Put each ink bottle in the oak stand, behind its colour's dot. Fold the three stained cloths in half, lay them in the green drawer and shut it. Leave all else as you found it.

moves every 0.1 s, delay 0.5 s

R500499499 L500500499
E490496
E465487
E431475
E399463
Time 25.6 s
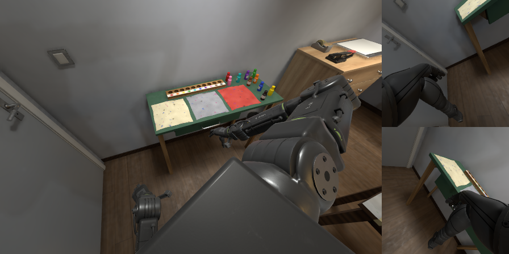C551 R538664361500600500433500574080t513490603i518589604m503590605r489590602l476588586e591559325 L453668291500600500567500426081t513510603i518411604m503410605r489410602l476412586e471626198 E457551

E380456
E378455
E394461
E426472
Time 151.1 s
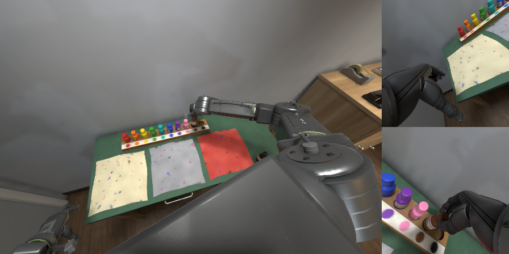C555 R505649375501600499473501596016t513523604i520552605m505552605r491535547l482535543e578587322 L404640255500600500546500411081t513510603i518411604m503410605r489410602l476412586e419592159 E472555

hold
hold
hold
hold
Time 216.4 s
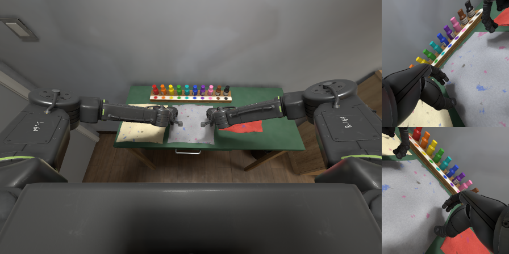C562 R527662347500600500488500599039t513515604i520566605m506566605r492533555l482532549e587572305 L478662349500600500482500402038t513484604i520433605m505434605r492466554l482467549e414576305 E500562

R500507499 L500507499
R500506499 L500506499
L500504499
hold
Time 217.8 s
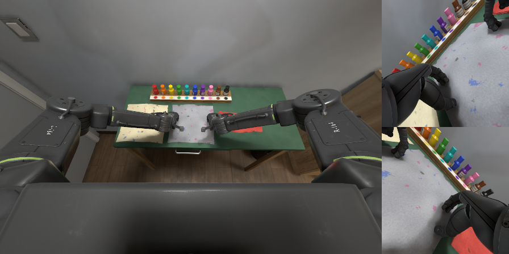C562 R528670347500600500489500599037t513515604i520564605m506564605r492534555l482533550e585576305 L479670349500600500482500402038t512486604i520436605m505435605r492466555l482467550e417581305 E500562

Rt499487504i501502501m501503502r500500502l500500502 Lt498513503i501498501m500496502l500500502
Lt499511503r500500502
Rt499495501r500500501l500500501 Lt499505501i501498501m500499501r500500501l500500501
Rt499500500 Lt500500501i500499500
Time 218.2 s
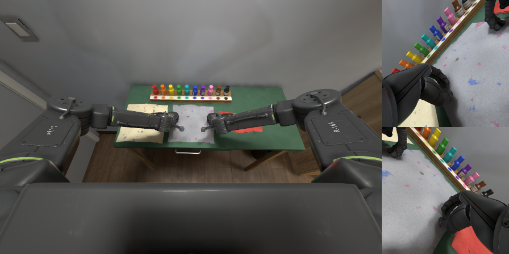C562 R528670347500600500489500599010t514533601i519557604m505555603r492534553l483533548e585576304 L479670349500600500482500402010t514467601i519443604m505445603r492466552l483467548e417581304 E500562

Rt500507498i500497499m500497499 Lt500493499i500503500m500503500l500500499
Rt501514497i499494499m499494498r500500498l500500498 Lt501486496i499506499m500506498r500500498l500500498
Rt501517495i499492498m499492497 Lt502482494i499508498m500508497l501500498
Rt501512496r500500497l501500498 Lt501489496m500506498r500500497l501500498
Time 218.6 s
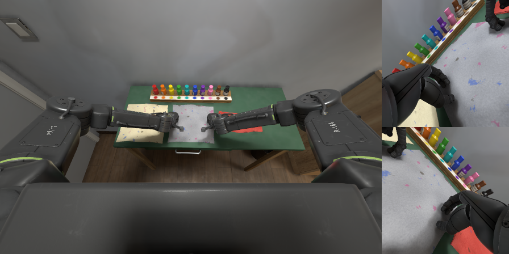C562 R528670347500600500489500599023t513523604i520558605m506558605r492534555l482533550e585576305 L479670349500600500482500402023t513478604i520442605m505442605r492467555l482467550e417581304 E500562

Ri500493499m500496500l501501498 Lt499510503i501501500m500498502r500500502l500500502
Rr500500498 Lt499511504i501498501r500500502l500500502
Rt500502500i500496499m500497500r500500498l500500498 Lt500503502i500501501m500500501r500499500l500500501
Rt500504500i499495499m500496499r500500498l500500498 Lt499503502m500500501r500500501l500500501
Rt500504499r500500498 Lt500499500i499500500m500501500
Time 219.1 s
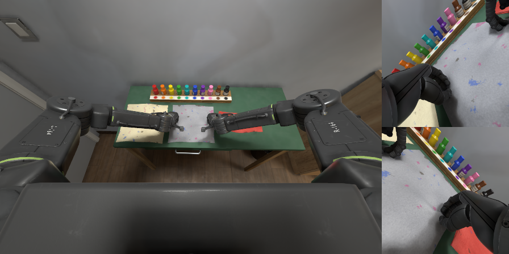C562 R528670346500600500489500599001t514538600i519553604m505551602r492533553l482533548e585576304 L479670349500600500482500402001t514462600i519447604m505449602r492467553l483467548e417581304 E500562

Rt500502500r500500498l500500498 Lt500492498i500504499m500505499r500500499l500500499
Rt500503499i500495499m500496499r500501498l500501498 Lt501485495i499507498m500508497r500500497
Rt500505498i500494498m500495498 Lt501486495i499508498l501500498
Rt500506498 Li499507498m499505498r500500498l501500498
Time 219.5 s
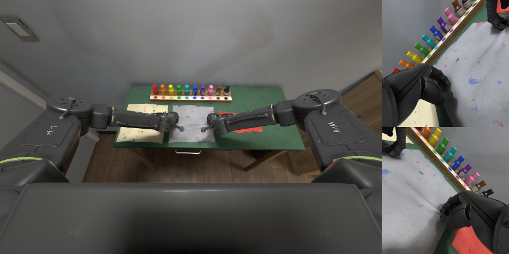C562 R528670346500600500489500599000t514540600i519551604m505550603r492533550l482533546e585576304 L479670349500600500482500402011t513470603i520446605m505448605r492466554l482467549e417581304 E500562

Ri499494498r499501499l500501499 Lt501495498i500505499r500500498
Lt499510504i501500501m500498502r500500503l500500502
Rm500495498 Li501501501
Rt500506497i499493498r500501499 Lt499506502i500499500
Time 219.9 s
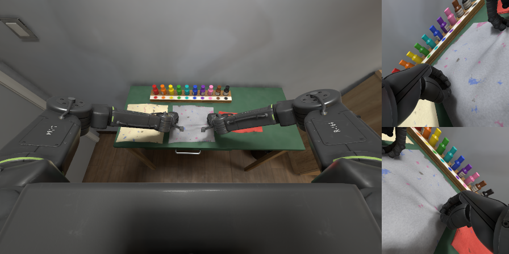C562 R528670346500600500489500599000t514540601i520550604m505549604r492534548l482534543e585576304 L479670349500600500482500402000t514460600i519450604m505454603r492467553l482467548e417581304 E500562

Lt500494498i499502499m500503499r500499499l500500499
Lt502485495i499506498m500506497r500500497l500500498
Lt502486495m500506497
Rt500507497 Lt501491496r500500498l501500498
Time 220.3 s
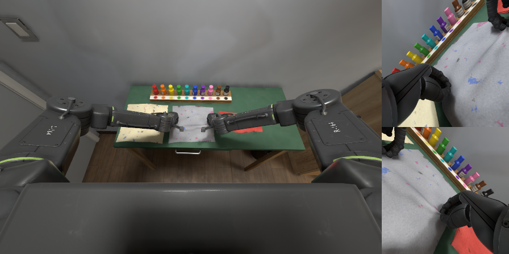C562 R528670346500600500489500599000t514540601i520550604m505549604r491535547l482535543e585576304 L479670349500600500482500402001t513465603i520451605m505453604r492467554l482467549e417581304 E500562

Lt501492496i499506498m499505498r500500498l501500498
Lt499505503i500502501m500501502r499500503l500500503
Lm500501502
Lt499503503i500503501m500502502
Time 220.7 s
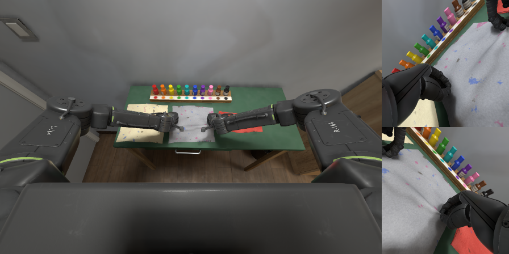C562 R528670346500600500489500599000t514540601i520550605m505548604r492536547l482535542e585576304 L479670349500600500482500402000t514459601i520452604m505455603r492466553l482467548e417581304 E500562

Rm499495498 Lt499499501i500505500m500504500
Lt499496500i500506499m500505500
Li500507498m500505499
Li499505499m500502499
Lt500489496i498507498m499507497r500500499l500500499
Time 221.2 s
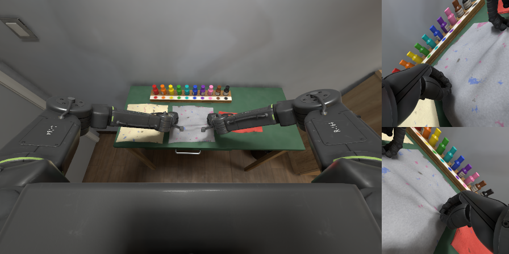C562 R528670347500600500489500599000t514540601i520550605m505548604r492536547l482535542e585576304 L479670349500600500482500402000t514463604i520453606m505456605r491467555l482467550e417581304 E500562

Lt501481493i497510496m499510495r500500497l500500498
Lt502479491i496511495m499512494l501500498
Ll501500498
Lr500500498l501499498
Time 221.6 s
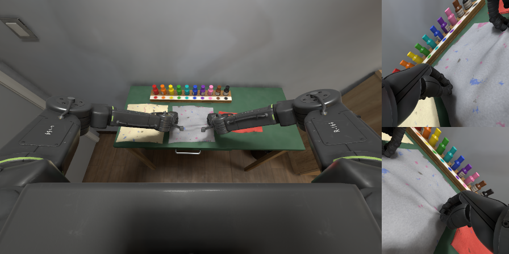C562 R528670346500600500489500599000t514540601i520550605m505548604r492536547l482535542e585576304 L478669349500600501482500402000t513463605i521457606m505458606r491466555l482467550e417580304 E500562

Li498512495r500500498l501500498
Li498512495r500500498l500500498
Lr500500498l500500498
Li495508497r500499498l500500498
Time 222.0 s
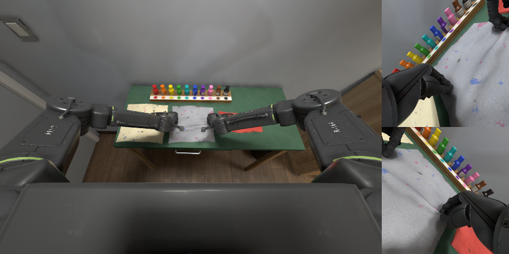C562 R528670346500600500489500599000t514540601i520550605m505548604r492536547l482535542e585576304 L479670349500600500482500402000t513460604i520457606m505460605r491467553l482467548e417581304 E500562

Lr500499498l500499498
R500499499 L500499499t502487494m500503499
Li496509496r500499499l500499499
L500500500r500499499l500499499
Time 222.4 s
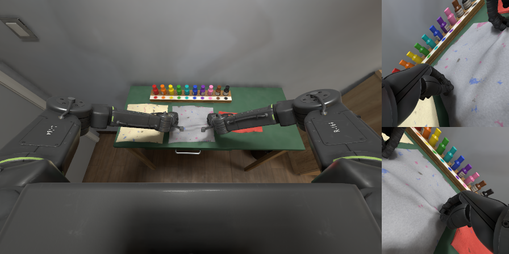C562 R528670346500600500489500599000t514540601i520550605m505548604r492536547l482535542e585576304 L479670349500600500482500402000t514455603i522460605m504465603r492467550l482467546e417581304 E500562

R500500499 Lr500499499
Lr500499499
hold
hold
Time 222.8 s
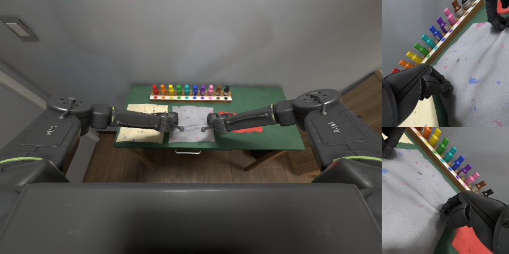C562 R528670346500600500489500599000t514540601i520550605m505548604r492536547l482535542e585576304 L479670348500600500482500402000t513455603i521460605m504467602r492466548l482466544e417581304 E500562

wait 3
L499497499
L499494499
L500492499
L501492499
L501494499t501498498i499501499m500494501r500500501l500500501
Lt500518503i501487502m501480504r500501503l500501503
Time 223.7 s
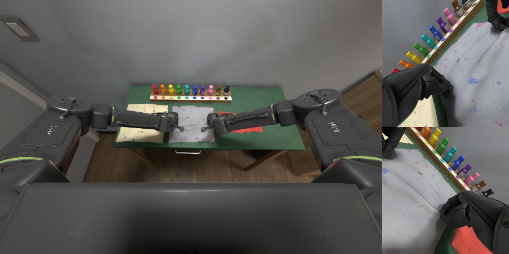C562 R528670346500600500489500599000t514540601i520550605m505548604r492536547l482535542e585576304 L479670349500600500482500402000t513455603i521460605m504467602r492464547l482465543e417581304 E500562

Lt499533502i499476501m501467503r500502507l501503505
Li500476500r500501504l501502505
Lt498525501i499484499m500480501
Lt500510499i499493499m500493500r500500502l500500502
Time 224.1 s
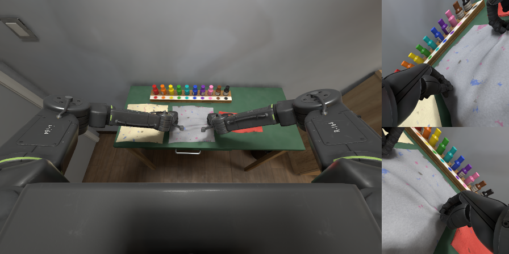C562 R528670346500600500489500599000t514540601i520550605m505548604r492536547l482535542e585576304 L479667349500600500482500402000t513454603i521459605m504466602r492464547l481465543e416579304 E500562

hold
hold
Lr500500502
Lr500500501
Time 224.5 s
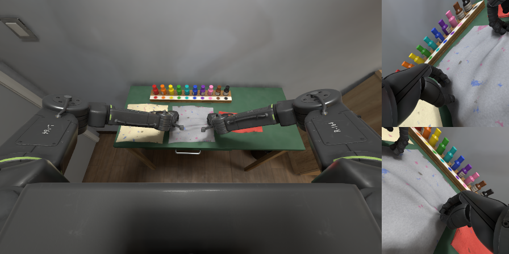C562 R528670346500600500489500599000t514540601i520550605m505548604r492536547l482535542e585576304 L479667349500600500482500402038t512485605i521435606m505434605r492466553l482468549e416579304 E500562

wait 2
L500501496499500500500
L500503493498500500500
L500505493
L500506494
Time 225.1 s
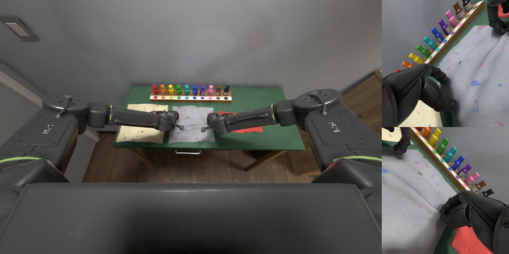C562 R528670346500600500489500599000t514540601i520550605m505548604r492536547l482535542e585576304 L479667349500600500482500402044t513489604i520432605m505432605r492466555l482468550e416579304 E500562

L500506497499500500500
L500506498
hold
hold
hold
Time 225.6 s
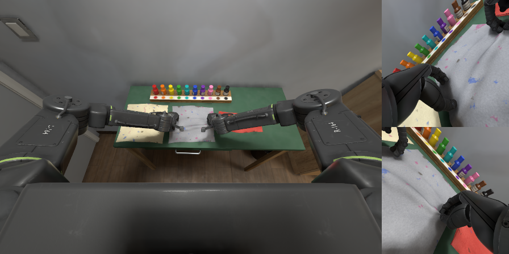C562 R528670346500600500489500599000t514540601i520550605m505548604r492536547l482535542e585576304 L479669347500600498482498402044t513489604i520432605m505432605r492466555l482468550e416580304 E500562

hold
Lt500498500i500501500
Lt500493500i500503500m500502500r500500499
Lt501489499i499505500m500505500r500500497l501499498
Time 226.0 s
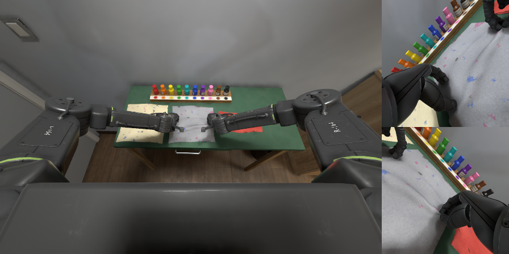C562 R528670347500600500489500599000t514540601i520550605m505548604r492536547l482535542e585576305 L479670347500600498482498402044t513489604i520433605m505432605r492466555l482468550e417581304 E500562

Lt501488499i499507500m500506500
Lt501491498i499508499m500507499l501500498
Lt500493499i500508499m500507499r500500498l500500498
Lt500495499i500509499m500505499r500500498l500500498
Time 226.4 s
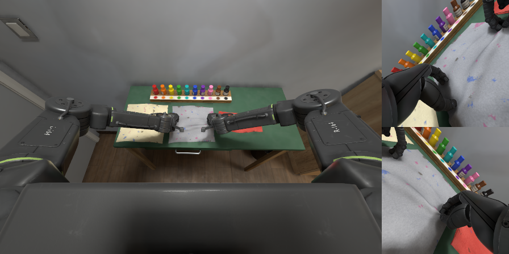C562 R528670347500600500489500599000t514540601i520550605m505548604r492536547l482535542e585576305 L479670347500600498482498402041t513487604i520433605m505433605r492466555l482468550e417581304 E500562

Li500509499m500503500r500500498l500500498
Lt499507502i499500500m500498501r500500504l500500504
Lt499503501i499502500m500500501r500500504l500500504
Lt499505502i500500501m500500501r500500504
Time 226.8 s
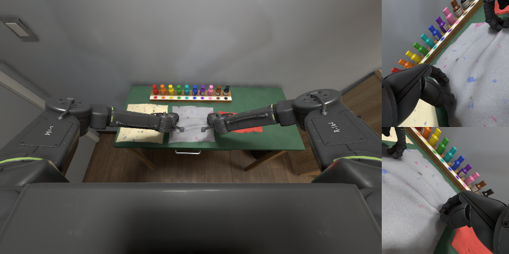C562 R528670346500600500489500599000t514540601i520550605m505548604r492536547l482535542e585576304 L479670347500600498482498402024t514474602i520435605m505440604r492466552l483467547e416581304 E500562

Lt500501500i500501500m500500501
Lt500495499i500504499m500502499r500500499l500500499
Lt501490497i500507499m500505498r500500497l500500498
Lt501490498
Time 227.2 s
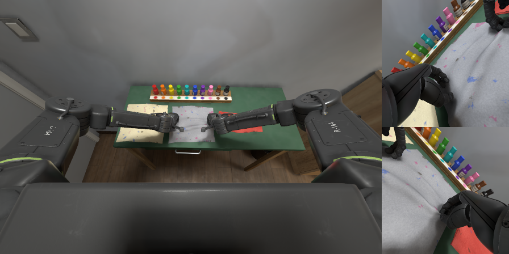C562 R528670346500600500489500599000t514540601i520550605m505548604r492536547l482535542e585576304 L479670347500600498482498402025t513476604i520435605m505441605r492466554l482467549e416581304 E500562

Lr500500498l501500498
Lm500502500r500500498l501499498
Lt499509503i499500500m500498502r500500503l500500503
Lt499505502i499503500m500499501l500501503
Lt499508502i500499500m500499501
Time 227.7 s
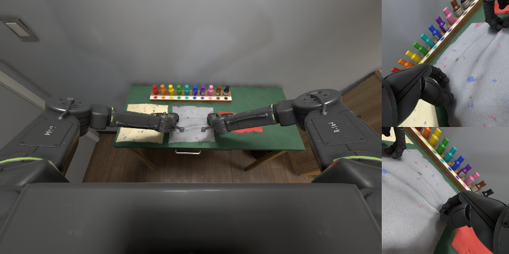C562 R528670346500600500489500599000t514540601i520550605m505548604r492536547l482535542e585576304 L479670347500600498482498402018t513470602i520436605m505444604r492466553l482467548e416581304 E500562

Lt500499500i500502500
Lt500494499i500504500m500502500r499499499l500499499
Lt501489497i499507500m500505499r500500497l500500498
Li499507499
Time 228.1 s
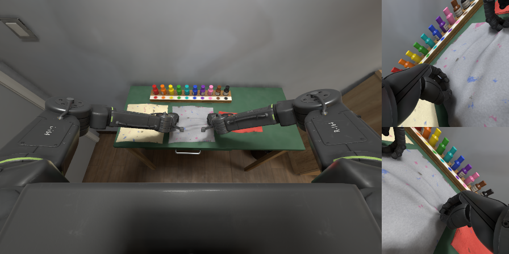C562 R528670346500600500489500599000t514540601i520550605m505548604r492536547l482535542e585576304 L479670347500600498482498402018t513471603i520436605m505445604r492467554l482467548e416581304 E500562

Lt501494498i499507499m500504499r500500498l501500498
Lt499509503i501500500m500499501r500500503l500500502
Lt499506502i500502500m500499501r500500503l500500502
Lt499508502i500499500m500498501l500500502
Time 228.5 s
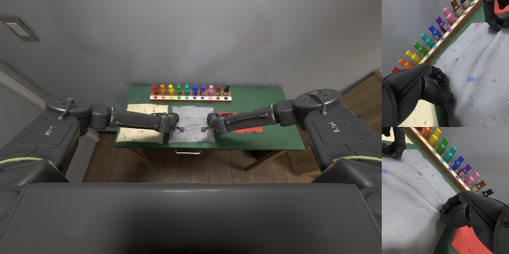C562 R528670346500600500489500599000t514540601i520550605m505548604r492536547l482535542e585576304 L479670347500600498482498402017t513470604i520435605m505446605r492466555l482467549e416581304 E500562

Lt500499500i500503500m500501500
Lt501493498i499505500m500503499r500500498l500499498
Lt501490496i499507499m500505498
Lt501492497r500500497l501500498
